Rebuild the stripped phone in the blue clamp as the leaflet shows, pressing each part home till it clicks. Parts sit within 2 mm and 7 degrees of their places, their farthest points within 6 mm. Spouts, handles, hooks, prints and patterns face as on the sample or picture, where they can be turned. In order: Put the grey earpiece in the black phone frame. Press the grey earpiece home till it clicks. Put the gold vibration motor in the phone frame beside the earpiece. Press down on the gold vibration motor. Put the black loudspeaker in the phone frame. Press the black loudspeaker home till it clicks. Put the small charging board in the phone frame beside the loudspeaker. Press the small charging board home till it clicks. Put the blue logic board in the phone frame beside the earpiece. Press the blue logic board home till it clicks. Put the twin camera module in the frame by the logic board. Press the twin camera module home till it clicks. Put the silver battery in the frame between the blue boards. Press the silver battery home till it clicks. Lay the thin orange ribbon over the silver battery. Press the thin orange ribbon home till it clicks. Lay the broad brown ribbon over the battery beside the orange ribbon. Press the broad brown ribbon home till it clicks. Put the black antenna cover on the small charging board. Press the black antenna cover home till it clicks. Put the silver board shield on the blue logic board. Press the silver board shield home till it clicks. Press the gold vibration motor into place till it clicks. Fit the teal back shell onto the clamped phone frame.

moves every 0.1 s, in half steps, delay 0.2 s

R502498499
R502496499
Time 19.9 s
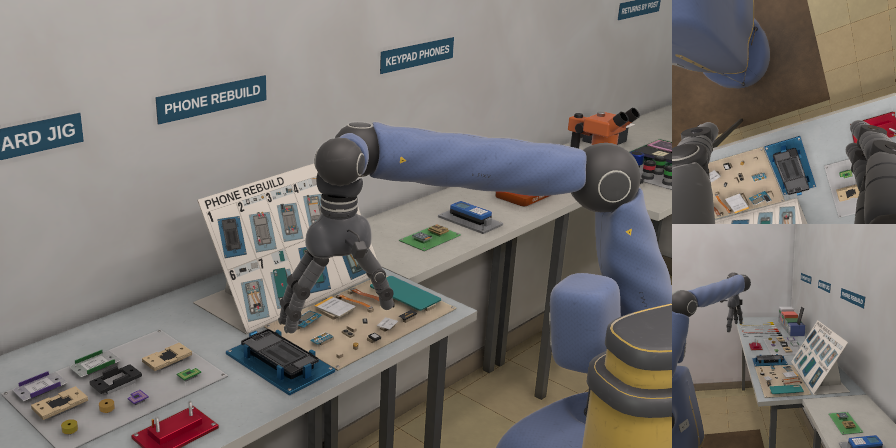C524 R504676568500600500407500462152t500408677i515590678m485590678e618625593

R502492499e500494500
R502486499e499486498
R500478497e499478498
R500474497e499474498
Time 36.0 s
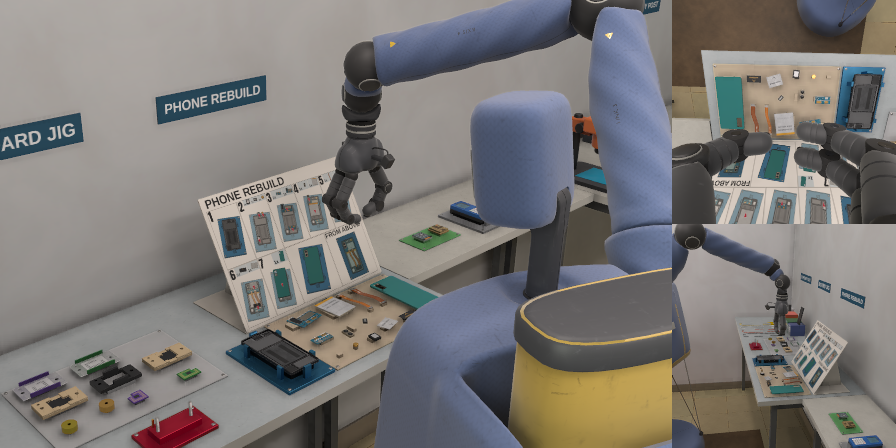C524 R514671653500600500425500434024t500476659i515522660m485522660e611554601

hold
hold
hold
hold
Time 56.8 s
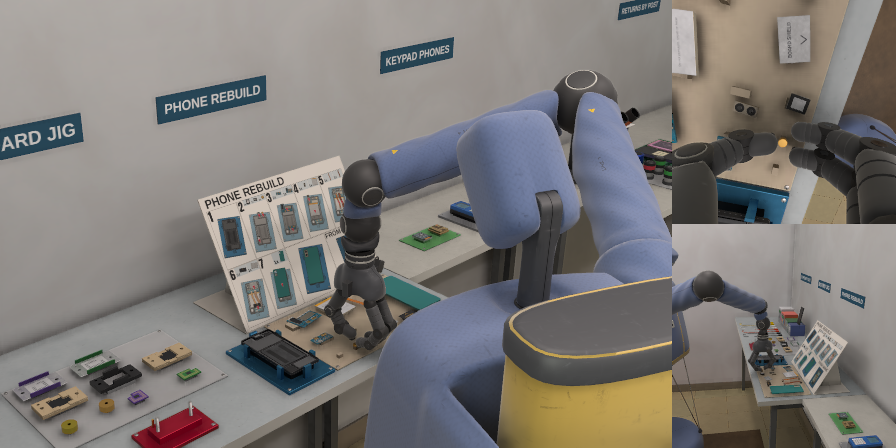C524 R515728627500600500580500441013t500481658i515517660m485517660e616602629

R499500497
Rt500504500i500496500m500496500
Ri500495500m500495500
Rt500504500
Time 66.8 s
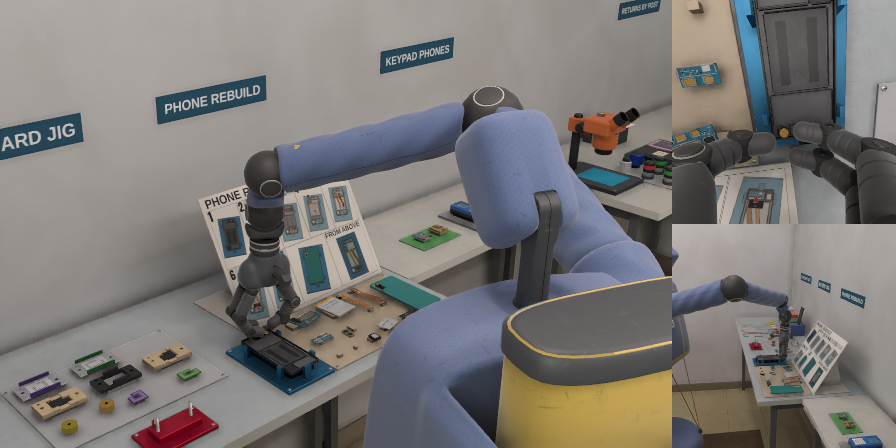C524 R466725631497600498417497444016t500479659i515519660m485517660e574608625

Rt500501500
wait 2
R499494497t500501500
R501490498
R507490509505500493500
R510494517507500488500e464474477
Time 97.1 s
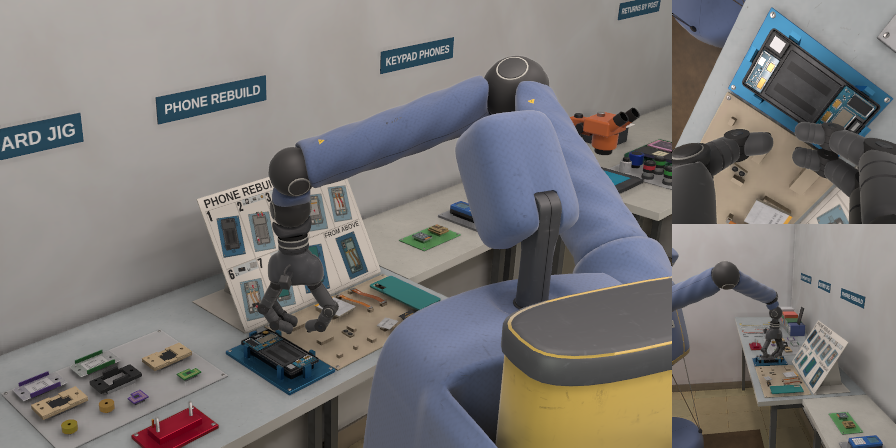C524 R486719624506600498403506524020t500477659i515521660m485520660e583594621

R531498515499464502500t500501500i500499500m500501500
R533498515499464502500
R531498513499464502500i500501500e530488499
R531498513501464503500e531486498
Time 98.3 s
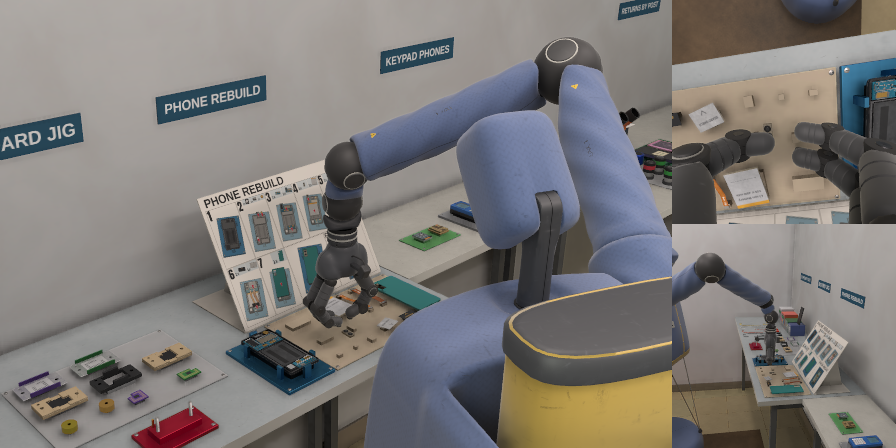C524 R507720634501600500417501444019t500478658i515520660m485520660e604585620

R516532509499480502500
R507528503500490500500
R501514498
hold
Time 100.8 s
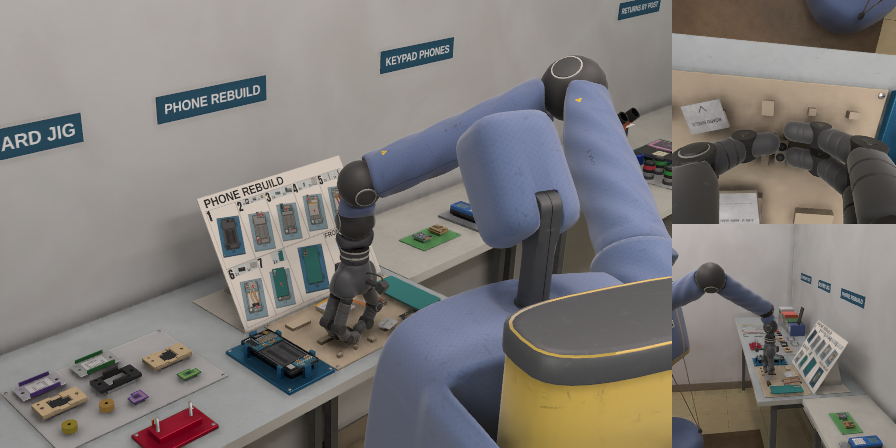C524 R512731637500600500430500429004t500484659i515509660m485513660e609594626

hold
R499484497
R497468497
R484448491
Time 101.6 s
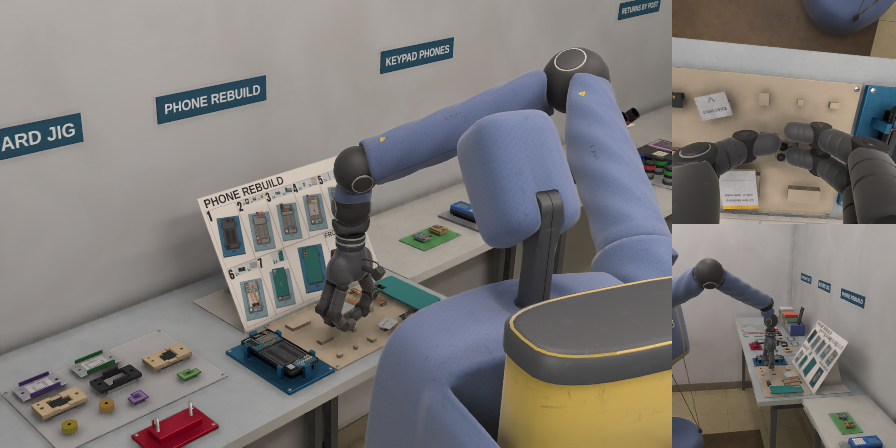C524 R509721635500600500430500429003t500485659i515509659m485513661e608589623

R399498457e409508489
R400498455500496500500e406512486
R401498456500494500500m500495497e408514482
R403502456e413514480
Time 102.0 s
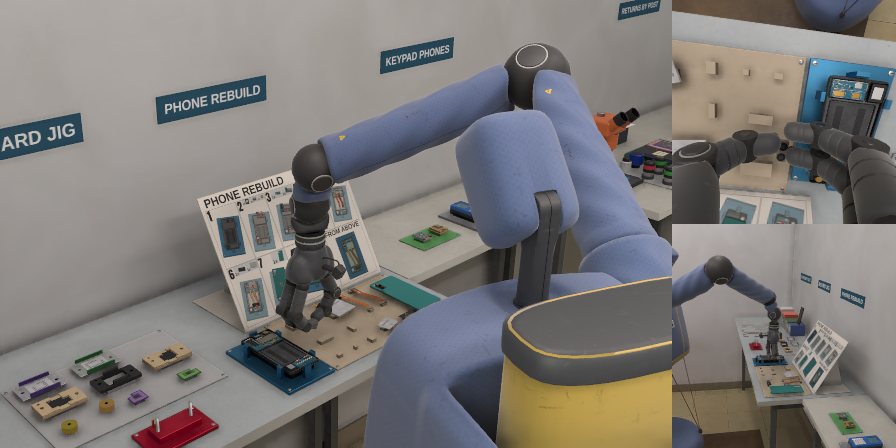C524 R488719627501600500432500427003t500485659i515509659m485513661e588588620

R418506462502496501500
R444512473
R475516488
R493512495499500502500
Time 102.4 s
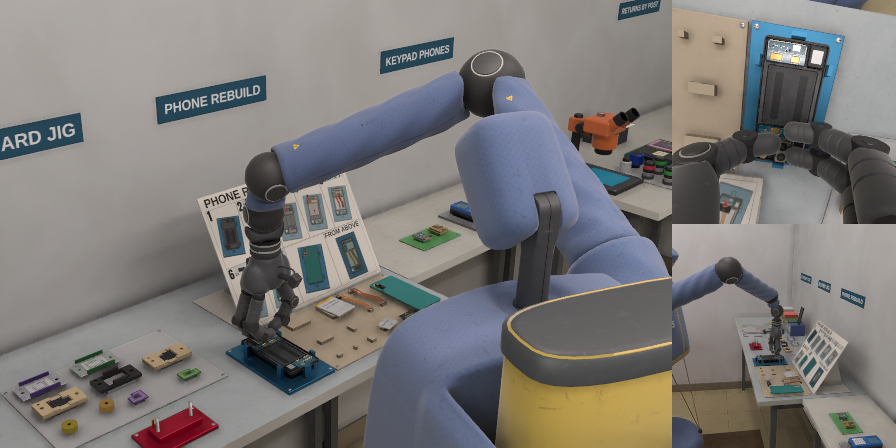C524 R467720618501600500435501424003t500485659i515509659m485513661e569590615

hold
hold
hold
R498500499
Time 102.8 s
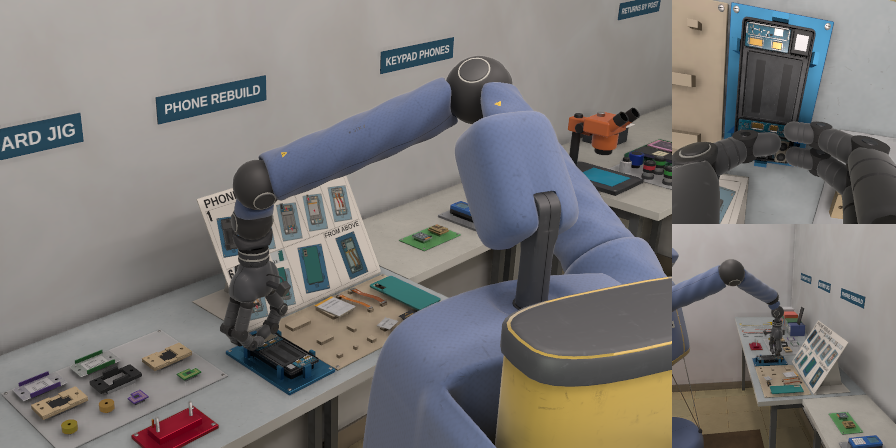C524 R464723616501600499435500424003t500485659i515509659m485513661e565593615

R498504499
R498506499501500503500
R498504499t500502499m500496498
R499500497500500500500t500501500m500499499
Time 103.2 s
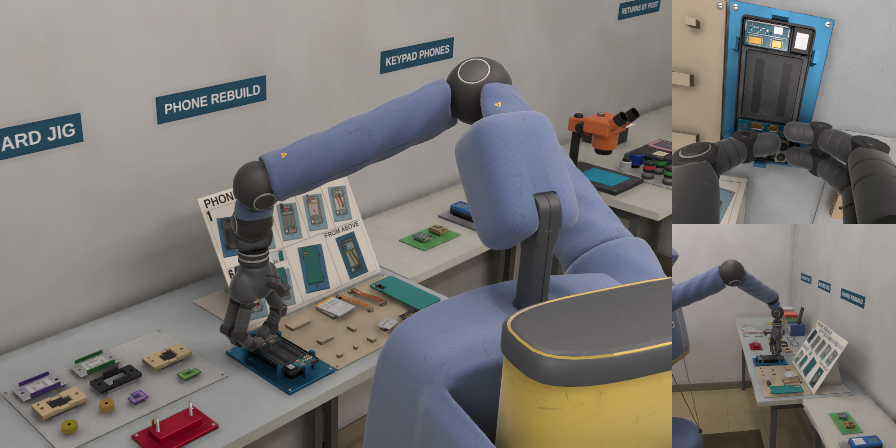C524 R464724617500600500435500424003t500485659i515509659m485513661e566593615

Rt500499500i500501500m500501500
Rt500498500i500503500m500503500
Rt500496500i500504500m500504500
Rt500495500i500508501m500506500
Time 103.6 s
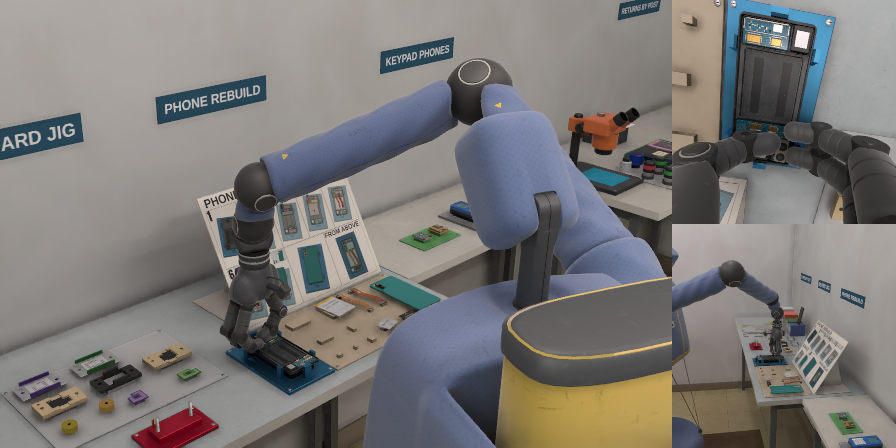C524 R464724616500600500435500424004t500485659i515509659m485513661e566594615

Rm500504500
Rt500498500i500505501
hold
Rm500500499
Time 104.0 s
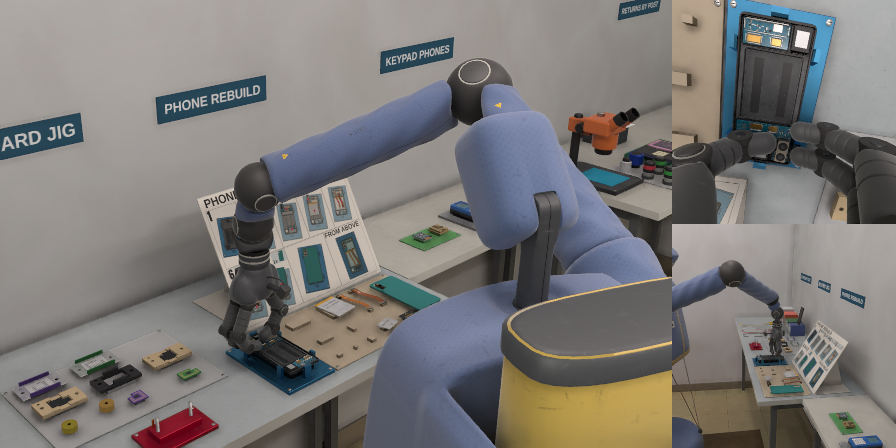C524 R464724616500600500435500424015t500480659i515517660m485518661e566594615

Ri500501500
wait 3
R501494498
R499490497
R488490497499502502500
R480494496497502503500
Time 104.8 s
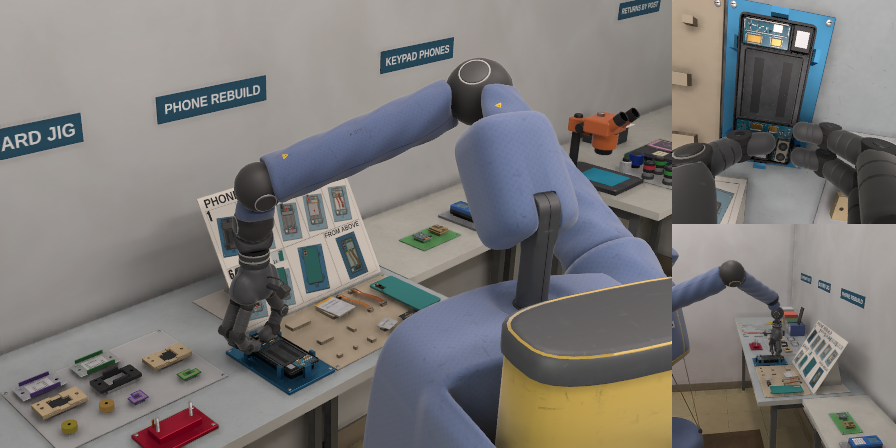C524 R464724617500600500435500424017t500479659i515518660m485518660e566594615

R474500496494502504500
R473506493494502504500
R481510494
R493514495t500501500
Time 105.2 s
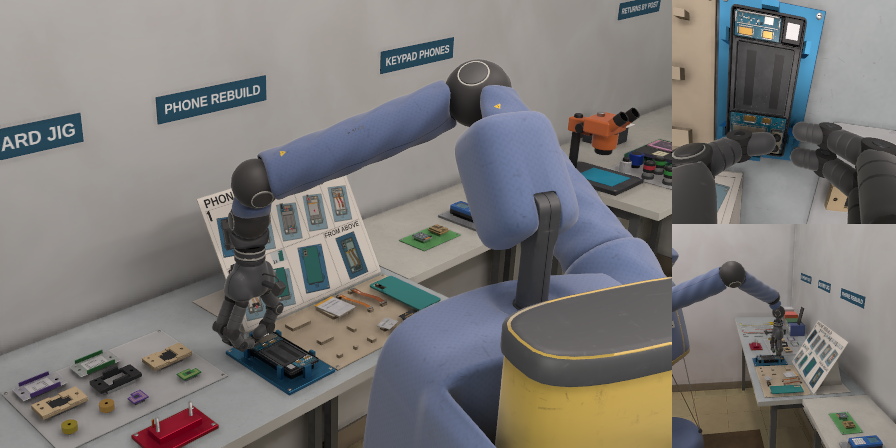C524 R459723616497600496434496425017t500479659i515518660m485518660e564596616

R498518495e494512504
R498522495e494514504
R497528492e495520507
R497530492t500499504e494522509
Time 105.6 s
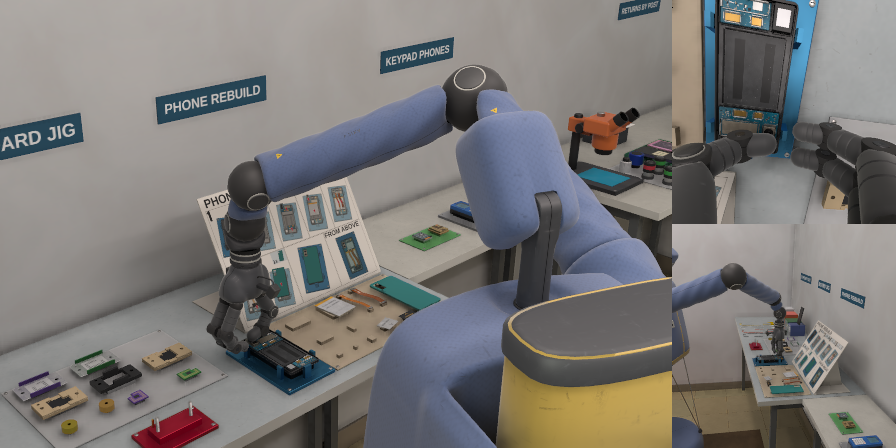C524 R458724616497600496434495425015t500481656i515518660m485518660e563597616

R495530491
R495528491497498501500t500498507
hold
Rt500497509
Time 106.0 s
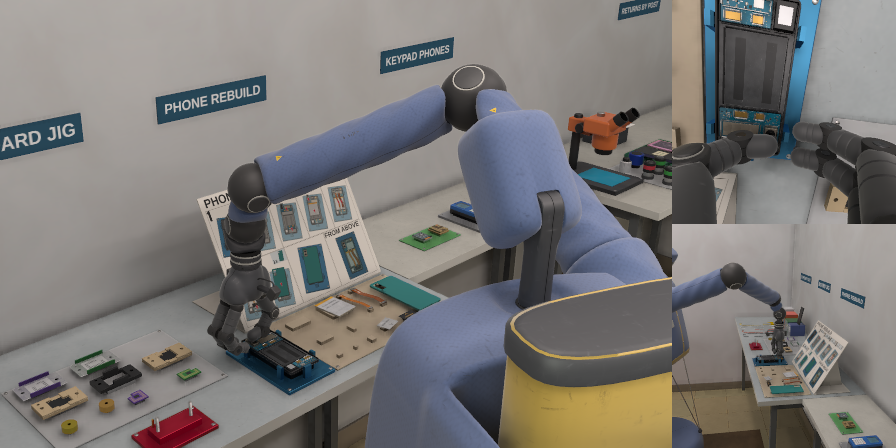C524 R458725616497600497433496426014t500482653i515518660m485518660e562597616

R495524491t500497510
R495514491t500496511
R495500491t500496511
R503478499t500495510
R516460515t500490507i500505500m500505500
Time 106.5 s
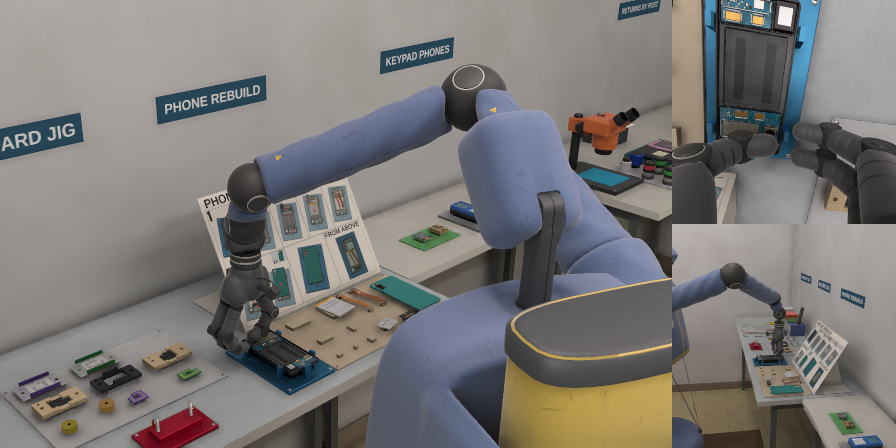C524 R458725616497600497433496425015t500481656i515518660m485518660e562596616

R541464543500498500500t500483502i500513500m500513500e546478508
R562480564t500483500i500518505m500518505e555484514
R571494574t500489498m500515505e558494517
R570498576501498498500t500496498
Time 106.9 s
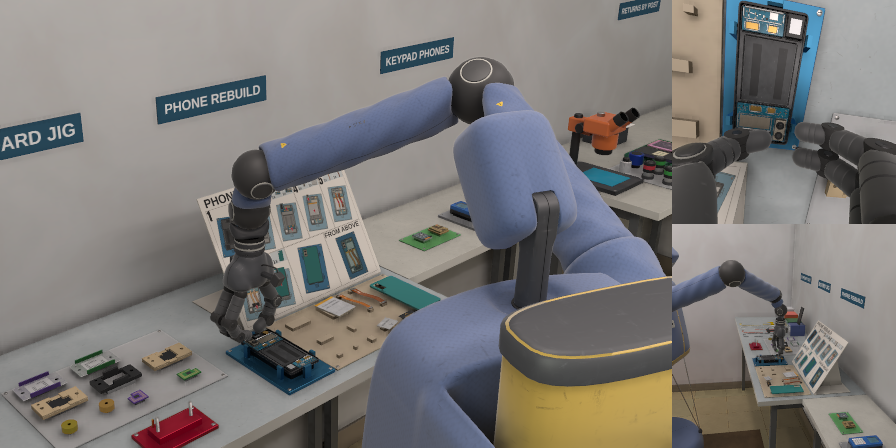C524 R462719621497600497434496425029t500471666i515523660m485523660e568593616

R567498575503498497500
R567496575
R568496573503500497500i500501500e545500512
R569498574e540498508
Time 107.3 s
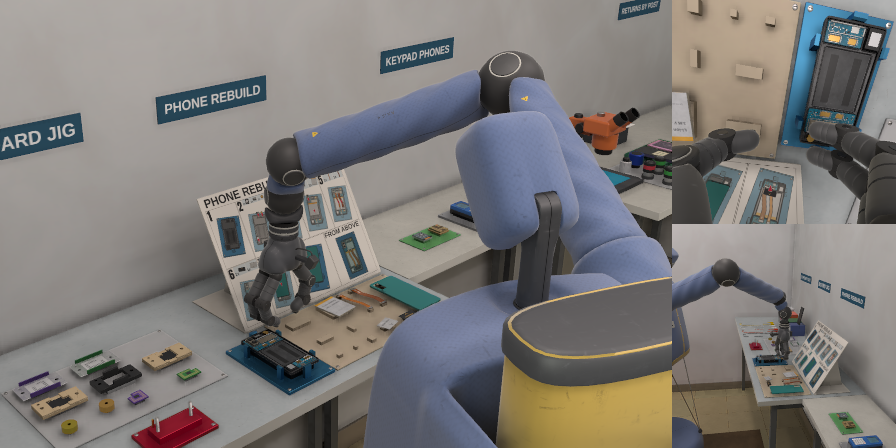C524 R478718638498600497435496424053t500461663i515537665m485537665e581591619

R569498575503498497500e540500508
R566500572
R554516559e535534525
R542534545503500499500e527550530
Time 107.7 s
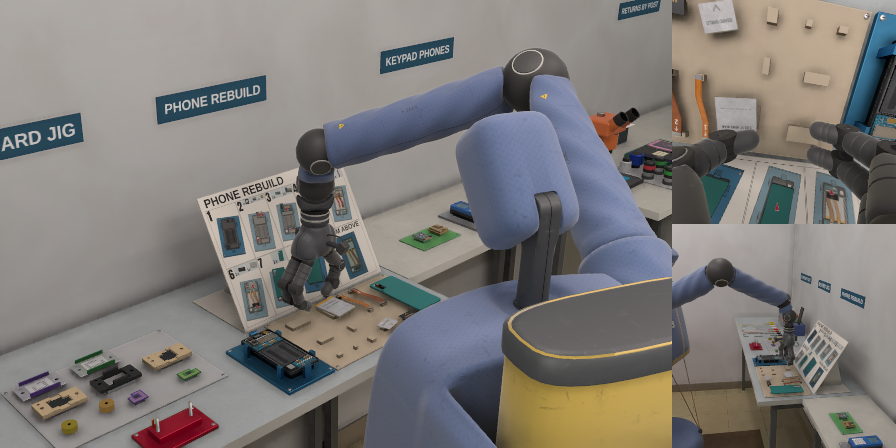C524 R493718655499600499436498423054t500461663i515537665m485537665e592590622

R522536526
R507528505
R499512497
R500502496
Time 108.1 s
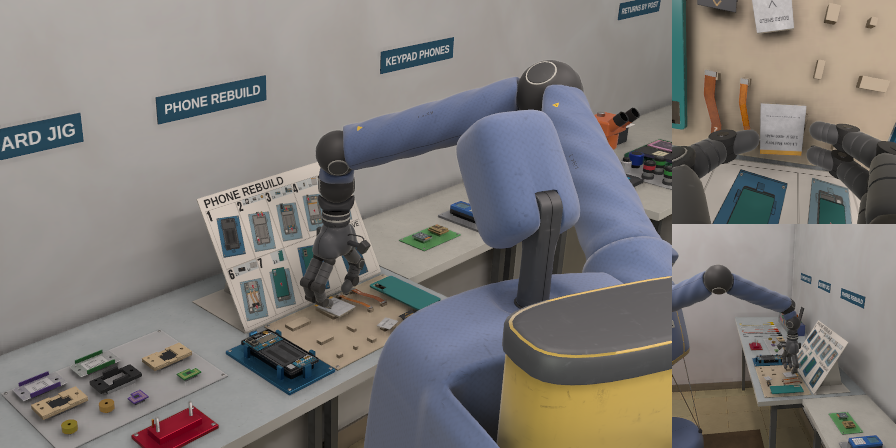C524 R503724665499600499436499423054t500461663i515537665m485537665e599597626

hold
hold
R498502499
R499504497
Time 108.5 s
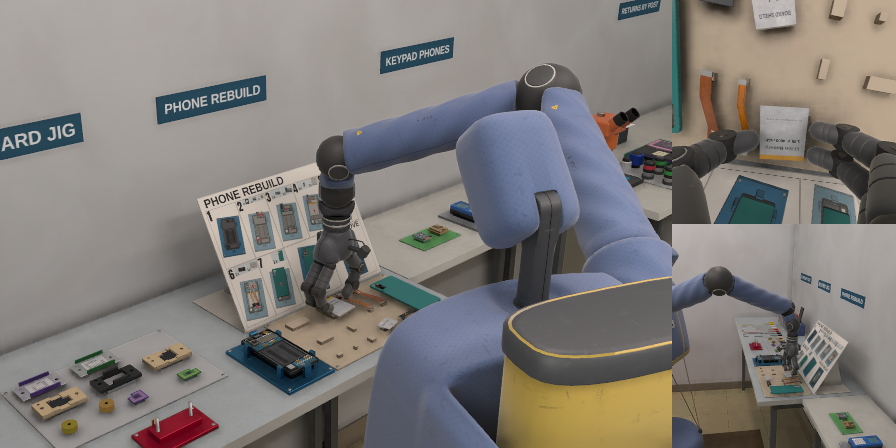C524 R503726665500600500436500423054t500461663i515537665m485537665e599598627

R499506497
R501504498501500498500
R501502498
hold
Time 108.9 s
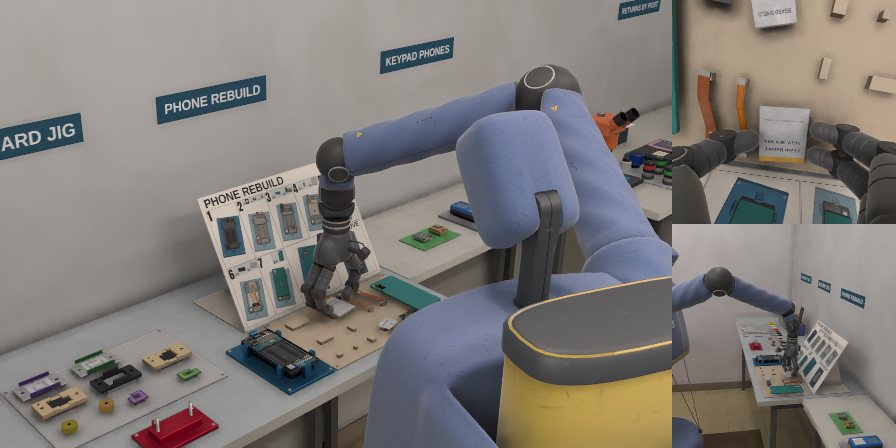C524 R503727665500600500436500423054t500461663i515537665m485537665e598599627

hold
hold
R499502497t500508495i500492495m500492495
R499506497t500512495i500488495m500488495
Rt500502499i500501500m500501500
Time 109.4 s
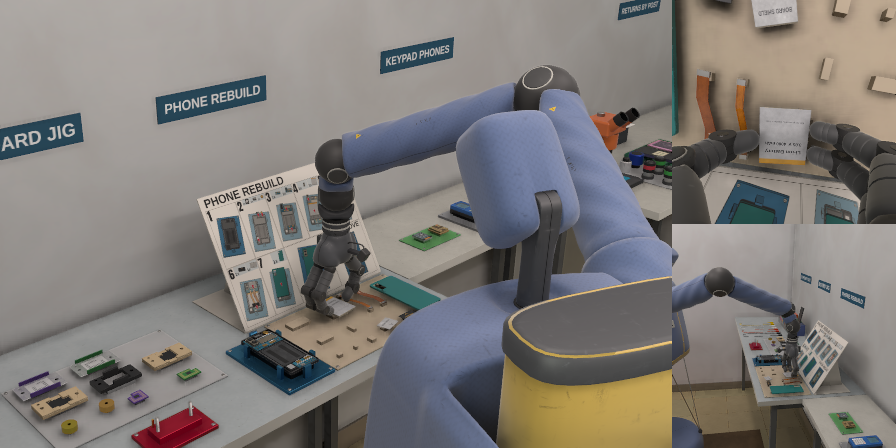C524 R503728665500600500436500423054t500461663i515537665m485537665e598599627

Rt500500501i500501501m500501501
Rt500501501i500500501m500500501
Rt500501500i500499500m500499500
Rt500502499i500499499m500499499
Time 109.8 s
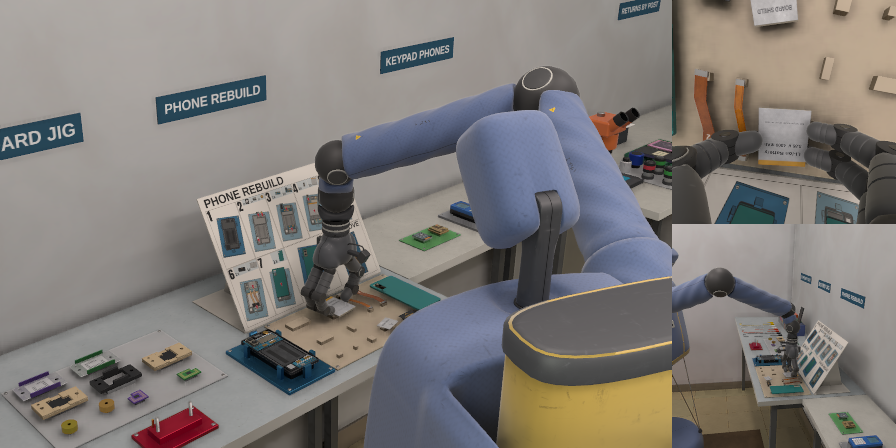C524 R503729665500600500436500423048t500464661i515534663m485535663e598600627

hold
R499498497t500503498
R499488497m500498499
R498472495
R490452481i500498499
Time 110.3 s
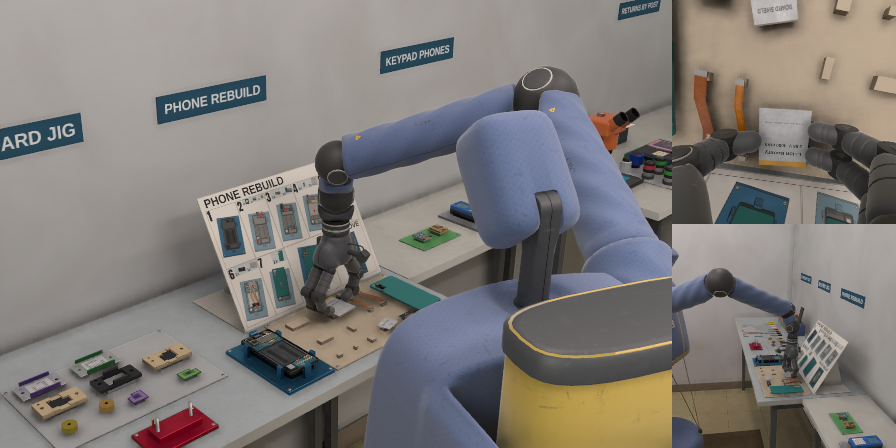C524 R503729665500600500436500423048t500464661i515535662m485535662e598600627

R482444460500502500500i500497499m500497499
R470460436500504500500t500503498e487480488
R461482415500506500500t500504498m500496498e478488491
R456496407498506499500t500505498i500496498e472498495
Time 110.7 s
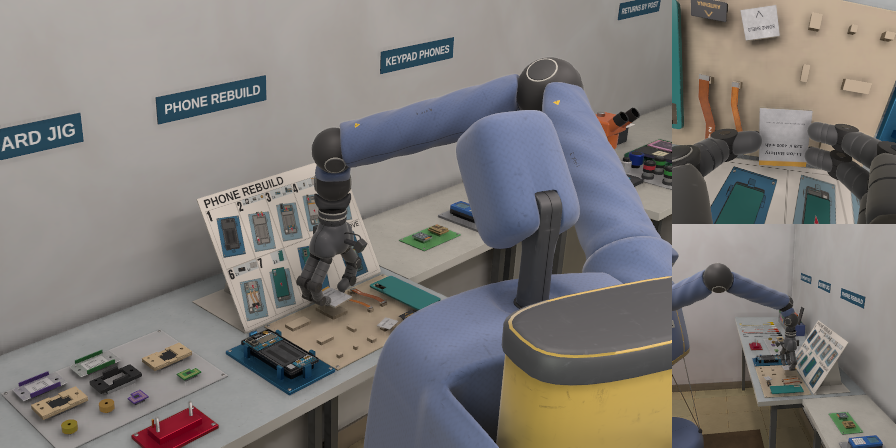C524 R500719660500600500435500424048t500464661i515535662m485535662e598595625

R455498404498506499500
R456498407500506500500t500506498i500495498m500495498
R455498404500504500500
R457498405498504499500e460502492
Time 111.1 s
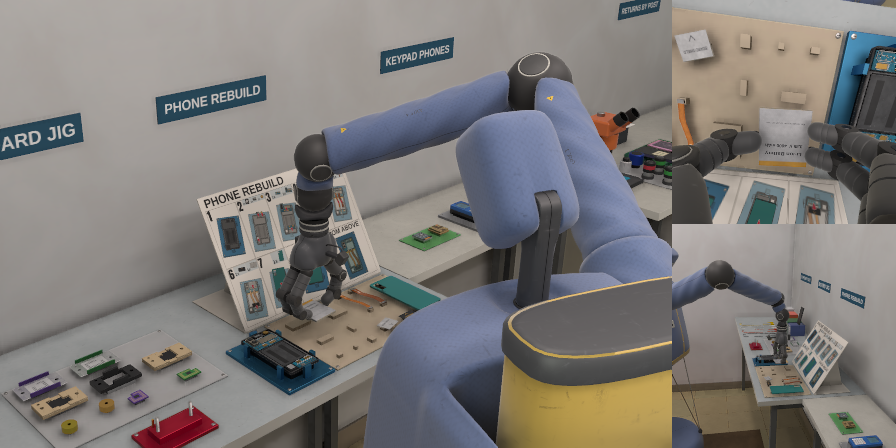C524 R489719637500600501431501427048t500464660i515535662m485535662e591593623

R457498405498506499500e458502492
R459504414500506500500e459508494
R466510426499504502500e463514496
R480518453497502501500e476518501
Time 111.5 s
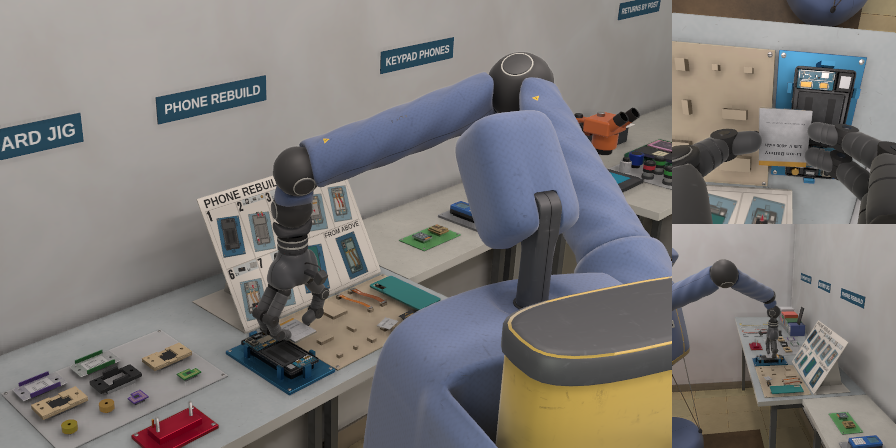C524 R481719619501600501429501430048t500464660i515535662m485535662e584592621

R491518479
R497512492
hold
hold
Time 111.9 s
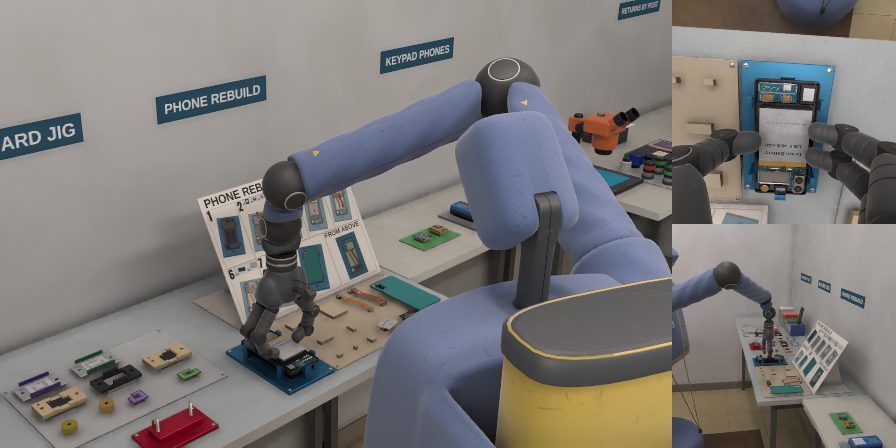C524 R477723611500600500428500431048t500464660i515535662m485535662e578595621

hold
R498500499
R500504500
R501506498
R499506497t500505498i500496499m500496499
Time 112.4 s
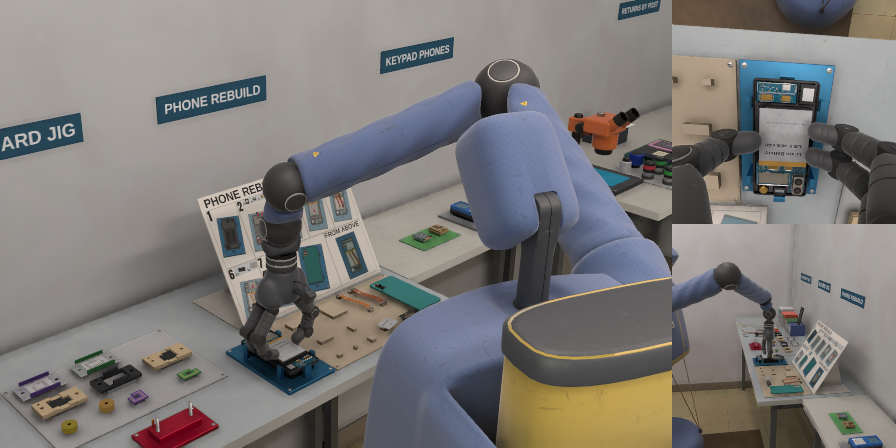C524 R477723611500600499428500431048t500464660i515535662m485535662e578595621

R499502497t500502500i500499500m500499500
R499496497t500499501i500501501m500501501
Rt500499502i500502503m500502503
hold
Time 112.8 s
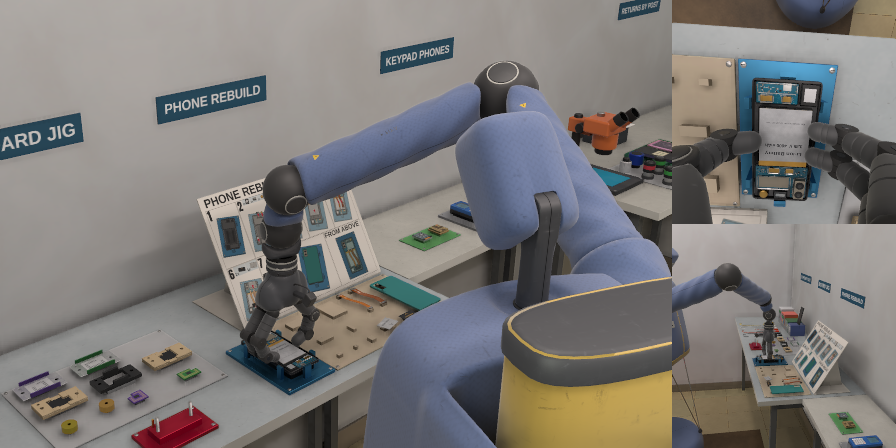C524 R477724611500600499428500431048t500464661i515535662m485535662e578596621

Rt500498502
Ri500501501m500501501
R499498497
R499496497
Ri500501500m500501500
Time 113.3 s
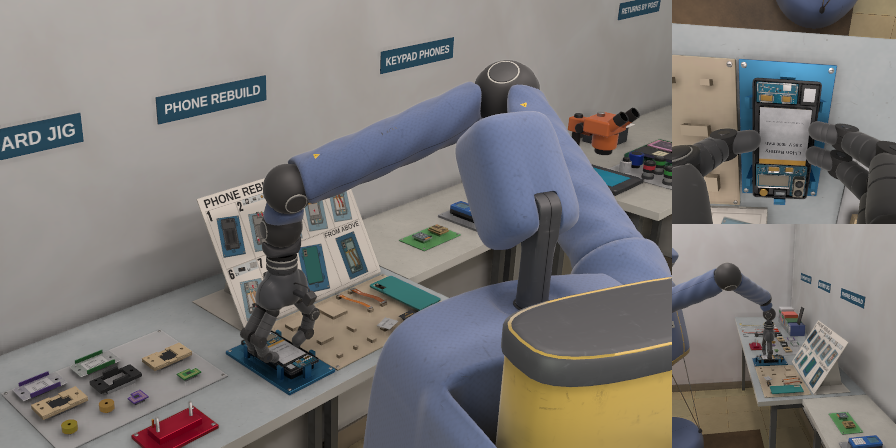C524 R477724611500600499428500431051t500463663i515536664m485536664e578596621

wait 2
R501492498t500499500
R501488498500502500500t500501497i500496495m500496495
R507490505500504500500t500501499i500499500m500499500
R516496513501508498500t500504499i500498500m500498500
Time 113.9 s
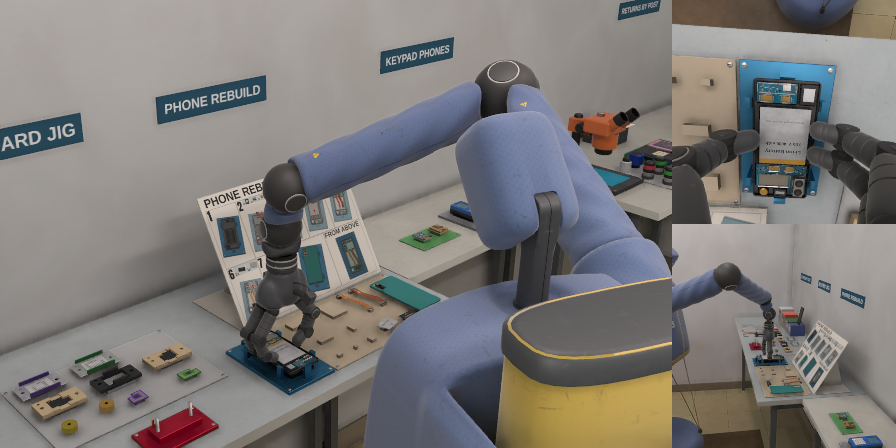C524 R477723611500600499428500431053t500462663i515537665m485537665e579595621

R526500521501512498500t500502498i500501500m500501500
R528504522500512500500t500501500i500498498m500498498
R520512515t500502500i500496497m500496497
R506518502t500499500i500499498m500499498e500512506
